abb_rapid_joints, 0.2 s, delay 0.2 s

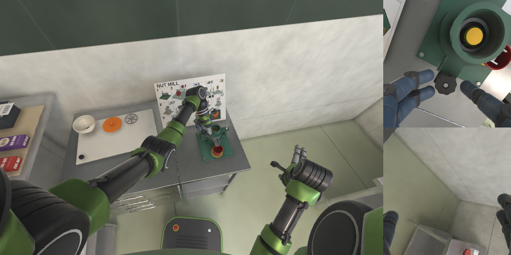R joints 29 -20 141 0 -109 0, 387 -391 247, 69 -38 -62, 55 -30 78, 126, tips 0 -75 146, 12 74 147, -12 74 147. L joints -19 38 51 37 -110 65, 592 -28 132, -2 -2 -100, -78 -63 3, 33, tips 0 26 145, 12 -25 147, -12 -23 145. Torso joints 825. Base. Camera 101 4 918, 55 4 -84, 7 -100 0
T_ROB_R: MoveAbsJ [29.2,-20.5,140.6,0.0,-108.5,-0.4], vmax, fine, tool0;
T_ROB_R: g_MoveTo 126.1;
T_ROB_R: Set_thumb [0.0,-74.9,145.6];
T_ROB_R: Set_index [11.5,73.7,146.7];
T_ROB_R: Set_middle [-11.5,73.7,146.7];
T_ROB_L: MoveAbsJ [-19.3,38.4,50.8,37.0,-109.6,64.7], vmax, fine, tool0;
T_ROB_L: g_MoveTo 32.9;
T_ROB_L: Set_thumb [0.0,25.9,144.8];
T_ROB_L: Set_index [11.5,-25.4,146.8];
T_ROB_L: Set_middle [-11.5,-22.8,145.3];
Set_torso [825.0];
Set_base [0.0,0.0,0.0];

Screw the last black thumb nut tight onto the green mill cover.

T_ROB_R: MoveAbsJ [29.4,-20.7,140.8,0.1,-108.4,-0.5], vmax, fine, tool0;
T_ROB_R: Set_thumb [0.0,-74.8,145.6];
T_ROB_R: Set_index [11.5,73.6,146.8];
T_ROB_R: Set_middle [-11.5,73.6,146.8];
T_ROB_L: MoveAbsJ [-19.0,36.3,55.7,37.9,-111.2,67.6], vmax, fine, tool0;
T_ROB_L: g_MoveTo 34.5;
T_ROB_L: Set_thumb [0.0,26.0,144.9];
T_ROB_L: Set_index [11.5,-25.7,147.2];
T_ROB_L: Set_middle [-11.5,-25.4,146.7];
Set_base [0.1,-0.1,0.0];
